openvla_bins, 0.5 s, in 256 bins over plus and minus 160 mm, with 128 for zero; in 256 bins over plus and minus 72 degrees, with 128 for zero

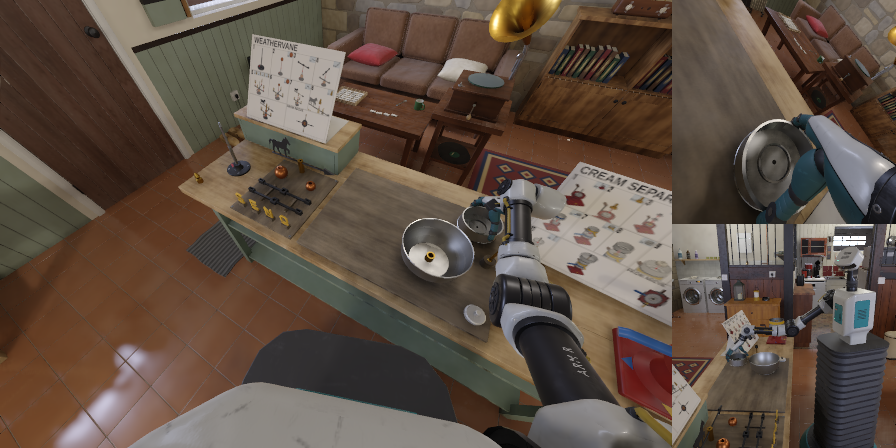R 496 -6 782, 1 65 76, 1 -76 65, 96, tips 16 -27 115, 21 117 117, 4 115 120, -12 112 119, -28 108 99. Base. Camera 677, -1 -60 -80

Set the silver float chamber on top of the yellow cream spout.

127 119 117 128 128 128 255 128 137 132 128 122 130 129 122 130 128 125 129 128 128 128 128 128 128
